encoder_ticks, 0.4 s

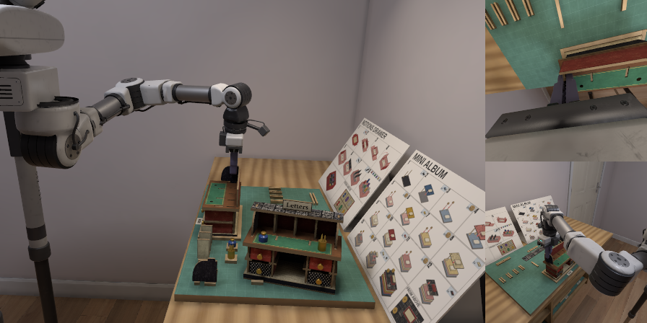R joints -71 102 83 108 81 96 -28, 692 149 153, 0 11 -99, -17 -98 -11, 3. Torso joints 608. Base. Camera 544 -921 506, 15 94 -29, 99 -15 3
1242,3214,2995,3274,2968,3145,1732,3,608,0,0,2048

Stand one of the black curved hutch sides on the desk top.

1233,3193,2987,3251,2943,3141,1755,0,608,0,0,2048
